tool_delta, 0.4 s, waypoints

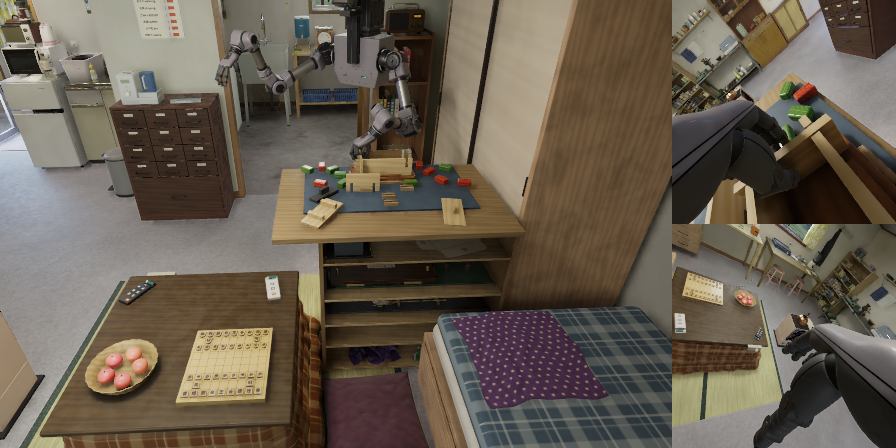R -538 523 2253, 0 100 0, -57 0 -82, 96, tips 15 -12 123, 26 105 124, 5 106 125, -16 106 122, -40 102 103. L 111 810 1919, -3 100 0, 100 3 -2, 26, tips 15 -26 125, 22 -68 125, 5 -67 125, -11 -40 65, -27 -38 59. Base. Camera 914, 0 52 85, 100 1 0

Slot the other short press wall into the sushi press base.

R500500500 L500500485500500499505t500503500i500498500m500497500r500500500l500500500 B500500500
